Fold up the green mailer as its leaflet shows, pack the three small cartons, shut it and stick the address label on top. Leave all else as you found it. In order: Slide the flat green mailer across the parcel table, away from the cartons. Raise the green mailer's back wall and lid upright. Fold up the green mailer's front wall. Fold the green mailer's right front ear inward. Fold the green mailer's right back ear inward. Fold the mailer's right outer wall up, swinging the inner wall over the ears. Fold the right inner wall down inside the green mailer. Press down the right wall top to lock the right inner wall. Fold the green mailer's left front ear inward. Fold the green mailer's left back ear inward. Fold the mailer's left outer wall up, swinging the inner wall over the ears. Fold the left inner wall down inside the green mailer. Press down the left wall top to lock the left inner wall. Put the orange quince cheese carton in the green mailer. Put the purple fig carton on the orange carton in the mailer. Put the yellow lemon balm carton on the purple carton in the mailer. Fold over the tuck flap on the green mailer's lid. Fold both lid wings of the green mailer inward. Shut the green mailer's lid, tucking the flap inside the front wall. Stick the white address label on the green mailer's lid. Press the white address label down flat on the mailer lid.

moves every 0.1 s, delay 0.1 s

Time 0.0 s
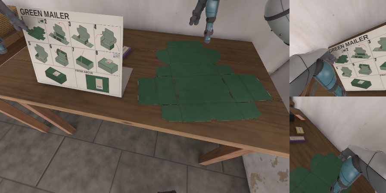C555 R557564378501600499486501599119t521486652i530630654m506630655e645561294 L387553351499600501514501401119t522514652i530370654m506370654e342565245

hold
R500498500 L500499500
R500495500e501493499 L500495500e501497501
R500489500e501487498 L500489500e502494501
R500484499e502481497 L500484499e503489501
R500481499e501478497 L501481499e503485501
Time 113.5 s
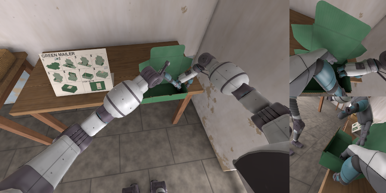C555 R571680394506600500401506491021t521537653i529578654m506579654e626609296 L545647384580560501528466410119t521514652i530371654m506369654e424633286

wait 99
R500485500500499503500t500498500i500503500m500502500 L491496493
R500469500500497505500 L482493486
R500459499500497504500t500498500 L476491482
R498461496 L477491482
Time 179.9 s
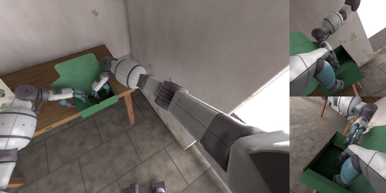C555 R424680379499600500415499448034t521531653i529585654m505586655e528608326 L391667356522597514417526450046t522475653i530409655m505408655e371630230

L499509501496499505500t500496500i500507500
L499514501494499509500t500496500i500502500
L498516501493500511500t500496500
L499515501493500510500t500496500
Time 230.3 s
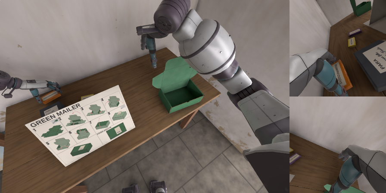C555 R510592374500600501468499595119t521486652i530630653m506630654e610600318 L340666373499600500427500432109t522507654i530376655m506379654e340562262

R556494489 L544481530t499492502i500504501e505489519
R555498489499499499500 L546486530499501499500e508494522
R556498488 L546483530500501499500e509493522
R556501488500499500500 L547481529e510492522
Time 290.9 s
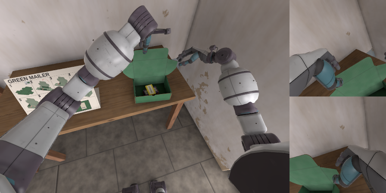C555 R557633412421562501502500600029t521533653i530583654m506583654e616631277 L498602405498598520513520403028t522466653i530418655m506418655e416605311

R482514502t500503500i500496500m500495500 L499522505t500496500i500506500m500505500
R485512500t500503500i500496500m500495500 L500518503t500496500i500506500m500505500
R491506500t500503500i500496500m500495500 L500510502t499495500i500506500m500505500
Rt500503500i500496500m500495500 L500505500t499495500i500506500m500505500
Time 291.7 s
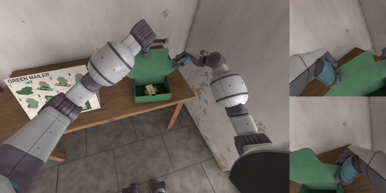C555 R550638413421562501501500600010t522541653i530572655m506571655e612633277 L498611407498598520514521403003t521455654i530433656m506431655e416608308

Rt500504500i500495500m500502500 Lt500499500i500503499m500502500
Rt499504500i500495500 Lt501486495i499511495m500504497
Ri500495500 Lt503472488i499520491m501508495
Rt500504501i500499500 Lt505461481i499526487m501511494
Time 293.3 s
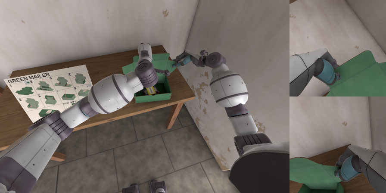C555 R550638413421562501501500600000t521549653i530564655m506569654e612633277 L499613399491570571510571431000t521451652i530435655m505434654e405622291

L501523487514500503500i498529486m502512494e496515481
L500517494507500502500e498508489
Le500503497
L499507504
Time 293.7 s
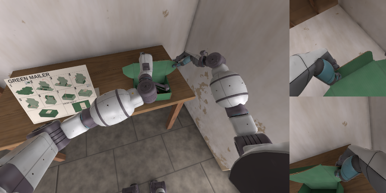C555 R550638413421562501501500600000t521549653i530564655m506569654e612633277 L500617394490557582508582444000t521451652i530435655m506434653e404625287

L499507503499499500500
hold
Lt505464482i498528486
Rt506536482m500489495 L500508501t502481493i499514494m501506497
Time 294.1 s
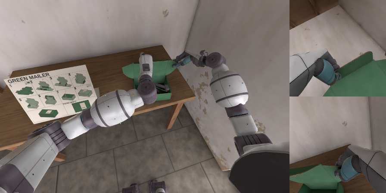C555 R550638412421562501501500600000t521549653i530564655m506569654e612633277 L500617394489556582508583444000t521451652i530435655m506434653e404626286

L500511496497500500500t500499500i499500500m500501500
L501514493496500500500t500501500i500499500m500499500
L501515493496500500500
L501516494496500500500t500500499i500501499m500500499
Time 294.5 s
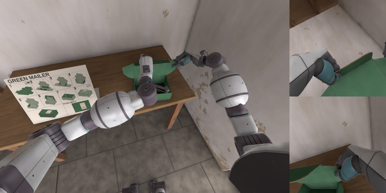C555 R550638412421562501501500600000t521549653i530564655m505569654e612633277 L500619392490558581508581442001t521453653i530431656m506431654e404627284

L500517495495500500500t500500499i500501499m500500499e499502496
L500517496495500500500t500503499i500499498m500498499e500501497
L500518496495500499500t500507500i500490499m500495499e500502496
L500520497493500499500t501511500i500490497m501492499e501503496
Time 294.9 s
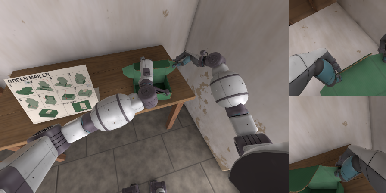C555 R550638413421562501501500600000t520548653i530563655m505569654e612633277 L501624390490561578508579439013t521458653i530425656m505424655e404628283

L499520500491500499500t501514500i499488496m501490499e502503498
L499518503490500498500t501514499i499490497m501490498e502501501
L499517504488500498500t500506500i500495500e503500503
L499513504490500498500t500499500i500500502e503499503
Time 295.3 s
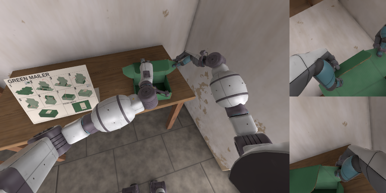C555 R550638412421562501501500600000t520549652i530564655m505569654e612633277 L501630388491569572509572431043t522473653i529412652m506408653e405629282

L500509503494500499500m500501501e502499502
Rt507536482m501489494 Li501505501m500504501
L499504501i501505500m500505501
Lm500505500
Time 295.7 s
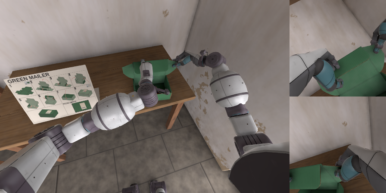C555 R550638412421562501501500600000t521549652i530564655m505569654e612633277 L501633389492574567510568427040t522471653i530412655m506409654e405629283

Li500504500m500503500
hold
L497498496497500499500
L494489487494502497500
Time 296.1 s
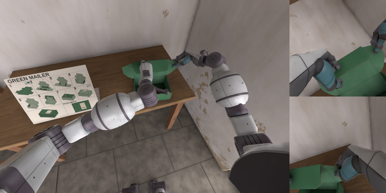C555 R550638412421562501501500600000t521549652i530564655m506568654e612633276 L501632388492574566510567426036t522471653i530415655m506414654e404628282

L486481481491503494500
L477480481490504490500e470489490
L470485487489505487500i500498500m500500501e462486486
L464492496489505484500e457485482
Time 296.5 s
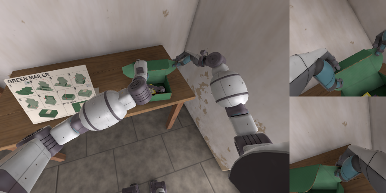C555 R550638413421562501501500600000t521549653i530564655m506568654e612633277 L493625381505582557513556418035t522471653i530416655m506413654e393625279

L461498502489505483500m499501501e456484478
L459500505489504483500e456482477
L459499506490504482500e458479477
L460500506490504482500
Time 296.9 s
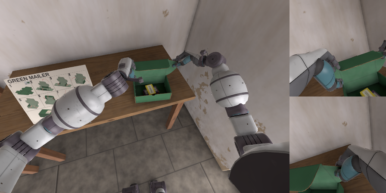C555 R550638412421562501501500600000t521549652i530564655m506568654e612633277 L479624381529586543519539410036t522470653i530414655m505414655e376618270

L462501507490504482500
L464501511490504482500
L467504515491503482500
L470505520492501481500
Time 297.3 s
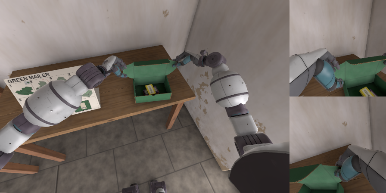C555 R550638412421562501501500600000t521549652i530564655m506568654e612633277 L465625385551581529522521405036t522470653i530414655m505414655e363609262

L474507525492500481500e488486498
L477508529493500481500e493487504
L486511530494499483500
L499517527495499486500
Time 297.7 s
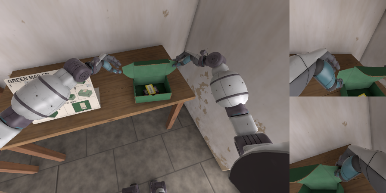C555 R550638413421562501501500600000t521549652i530564655m506568654e612633277 L457627396571567522525505403036t522470653i530414655m505414655e360605263

R500501500 L508516519497499491500
L507508509499499496500
L502502502
L500500499500500500500
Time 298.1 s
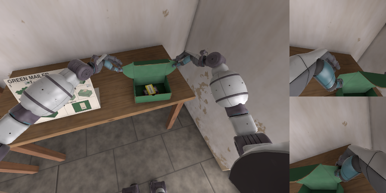C555 R550638413421562501501500600000t521549652i530564655m506568654e612633277 L459631401576561520526500403036t522470653i530414655m505414655e364607266

hold
hold
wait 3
L500499499
L500499498
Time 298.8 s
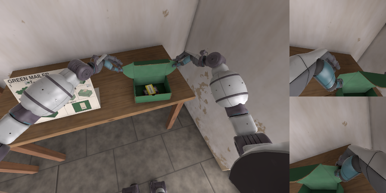C555 R550638413421562501501500600000t521549652i530564655m506568654e612633277 L459631401576561520526500403036t522470653i530414655m505414655e364607266

hold
Rt508536482
hold
L501501501i500503500m501503500
L509507503t499496501i500506500m501506500
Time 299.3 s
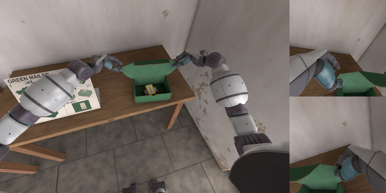C555 R550638413421562501501500600000t521549653i530564655m506568654e612633277 L459631400576561520526500403036t522470653i530414655m505414655e364607266

L517514504m500506500
L519516504i500506499m500506499
L515512504t500495500i500506500m500506500
L509507503t500494500i500505500m500506500
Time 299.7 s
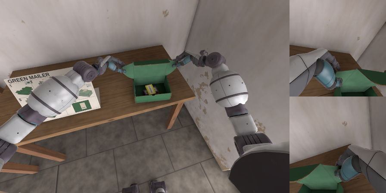C555 R550638413421562501501500600000t522549653i530564655m506568654e612633277 L465636402576561520525500403025t521467654i530421654m506421655e369612268

L505505501t500494499i500504500m500505500
L502502500t500494500i500506500m500506500
Lt500494500m500506500
Li500505500m500506500
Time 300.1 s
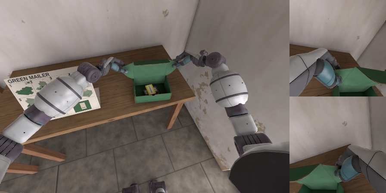C555 R550638413421562501501500600000t521549653i530564655m506568654e612633277 L467637402576561520526500403010t521459654i530428655m506429655e370613269

Lt500494500i500506500m500506500
Lt500494500i500506500m500501499
Lt500494500m500499499
Lt501492497i499505498m500505498
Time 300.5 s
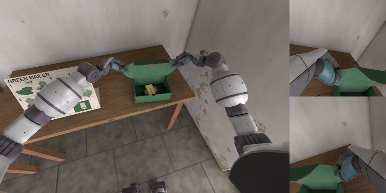C555 R550638413421562501501500600000t521549653i530564655m506568654e612633277 L467637402576561520526500403001t521454654i530434655m506432655e370613269

Lt502479492i499513494m501511496
Lt504467484i499522489m501516493
Lt505463482i499523488m501515492
Lt505463482i500523488m501516492
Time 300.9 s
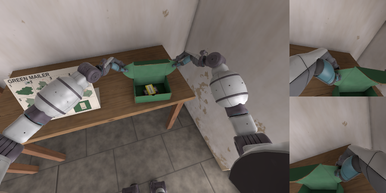C555 R550638413421562501501500600000t522549653i530564655m506568654e612633277 L467638402576561520525500403000t521452653i528436654m506434655e371613269

R500500499500501500500 L500500499500499500500
R500500495500508500500 L501500495499492500500
R500500491500515500500 L503500491499485500500
R499501487500518500500 L505500488500481500500e526538478
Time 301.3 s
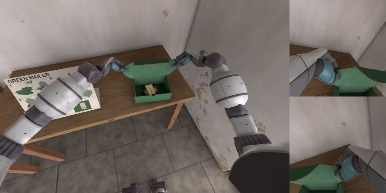C555 R550638412422562506508500600000t522549652i530564655m506568654e612635272 L468638401575562525532500405000t521452653i528436654m505434655e374619265

R498501487500519500500 L506500488500480500500e531538480
R496501489500519500500 L506500490500480500500e536537482
R495501490500520500500 L507500491500480500500e540535485
R494501489500519500500i498473486 L509500491500479500500e543532488
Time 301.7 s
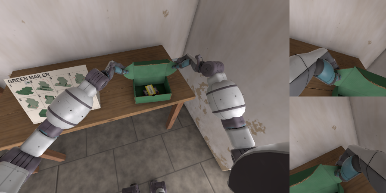C555 R549638408426561526534500594000t521549652i530564655m506569654e603644261 L469637398565562544556500417000t521452653i528436654m505433655e387633258

R492501488500519500500 L511500491500479499500
R490501488500519499500 L513500492500480499500
R488502488500520499500 L514500492500480500500
R487502489499520500500e446517484 L516500493500480500500
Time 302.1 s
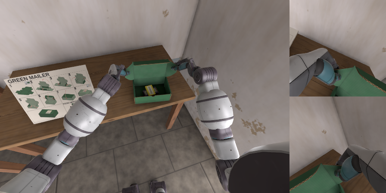C555 R548638404436561546558500582000t521550652i530565655m506569654e584653253 L471637395551561560576500436000t521451653i528435654m505434655e405644254

R485502489499519500500e457512487 L517500493500480500500
R483502490499518500500e465508491 L520500495500481500500e550512507
R480503491500517500500e469506493 L522500496499482500500e541505515
R478502494500514500500e477503498 L522500499499485500500e527498522
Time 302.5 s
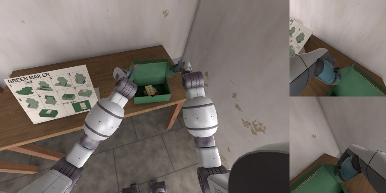C555 R544638401450561561577500563000t522550652i530566655m506567653e569656248 L476637392533561572591500459000t522452653i528434654m505436654e423649256

R477502496499511499500t506534483i499470485m501492496e487501503 L522500501500488500500t503463482i500526487m501512494e517494526
R477502499499508499500e495500507 L522500504500491500500e512492527
R478503500499506500500t505535483i499470485m501495498e499499508 L523500505499494500500e515494522
R483503500t503535483m500493497e501499507 L520500504t503464482i498528487e512497512
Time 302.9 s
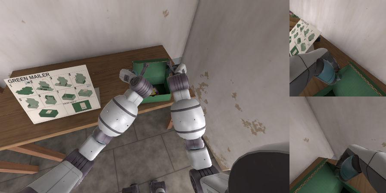C555 R539637399462561569587499549000t524549652i529569656m506565652e565657250 L481637392518561577597501477000t524451653i530431655m504436654e429646265

R487504500499499501500e502499504 L516500502500502499500e507499504
Re503500502
hold
R490504501
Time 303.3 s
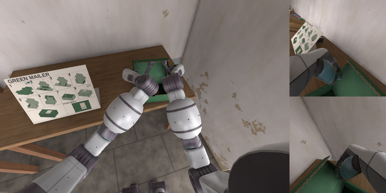C555 R538637399466561571589498545000t525551652i529571657m505566653e565657250 L483637393514562577598501481000t526450652i531430656m504436655e431646267

R490504500499495501500 L510501501501505498500
R491509493502495502500e518499489 L511505494503505498500
R493514485505495502500e532498479 L512510485506505499500
R494519480506495502500e538497472 L513515480508505500500
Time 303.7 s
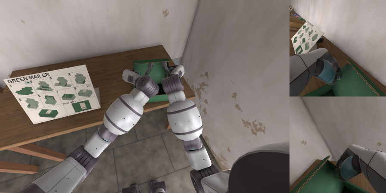C555 R538638397465558574589497545000t525551652i529571657m505566653e570657246 L483639390513559580598502482000t526450652i531430656m504436655e430648263

R494522480506495502500e530498470 L513518480508505500500
R494524483506496502500e525498471 L512520483507505499500
R495524486507496502500e518498471 L509521486507505499500
R497524487507497503500e510498470 L507521488508504500500
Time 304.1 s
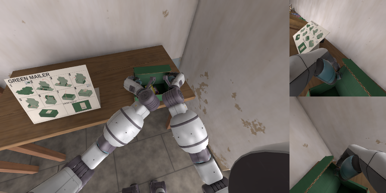C555 R539645389464549579589493545000t528552652i529572657m505566653e578656234 L484645383513549586598506482000t528449652i531428656m504436655e427651254

R498525487507497503500 L506522488508504500500
R499525489507497502500 L505523489508503500500
R499524491507498501500e504498478 L504522490507503500500
R499519494504498501500e508498488 L504516493504503500500
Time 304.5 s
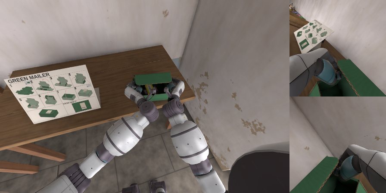C555 R540653385463539584589490544000t528552652i530571657m505565653e577656223 L485653378512539591598510483000t528449652i532429656m504437654e425652247

R497511498e509498497
Re506499501 L504502501
hold
hold
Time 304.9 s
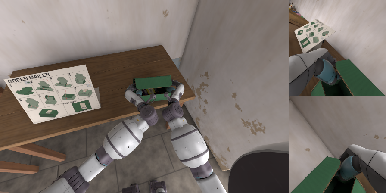C555 R540654384463537585589489544000t528552652i530571657m505565653e577656221 L485654377513537592598510482000t528449652i532429656m504437654e424653245

hold
Lt499474488i497524490m502509495
L503500501t499491497i499508498m501503499
L503501501t500501500i501500500m500499500
L502501501498503499500i502499500
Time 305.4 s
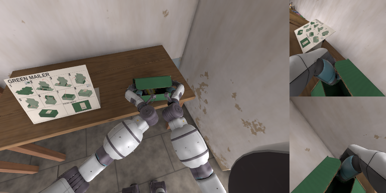C555 R540654384463537585589489544000t527552652i530571657m505565653e577656221 L485654377513538592598510482000t528450652i531427657m504436655e424653245

R497505500498502502500e502500505 L500501499496508500500t500501500e481496499
R497504500498507503500e499501509 L498501496494513501500i500501499m500499499
R497504500498510503500t500533483i499468485e497501512 L496501493493517502500t499502500i500500499m500497500
R497504500498511503500e497501514 L497501492493517502500t497508500i499498498m500491500
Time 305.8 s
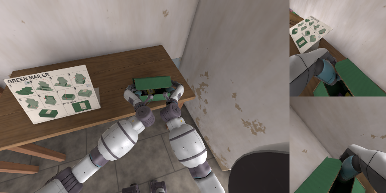C555 R540654384471536589594493533000t527551652i529570656m505566653e576656223 L485655375528545585593510464004t528453653i532422657m504434654e414650244

R498504500498511504500e497501516 L497501492493517502500t494514500i499496497m501487500
R500504500497511504500e497502517 L498502492493517502500t494515500i498494496m501486500
R500504501497511504500e497501518 L497501493493517502500t496513500i498491497m501487500
R500504501498511503500t502533483i499471487m501490495e497501518 L495500491494515502500t498511501i498489498m501488501
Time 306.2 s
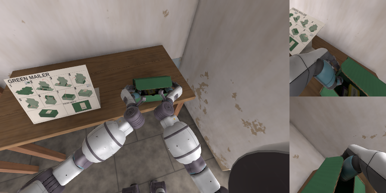C555 R540655383482536592598498520000t526551652i529568656m505568654e575657229 L485656371542553573584508446029t522467653i530416653m505419654e398644243

R500503501499508502500e498500513 L487495483496510501500t499511501i498487499m501489501
L479493473497505501500t500511500i500491501m500489500
L475482476497505503500t500512500i501492502m500489500e462480487
Rm502488494 L478474485495508506500t500512500i501493502m500488500e460473502
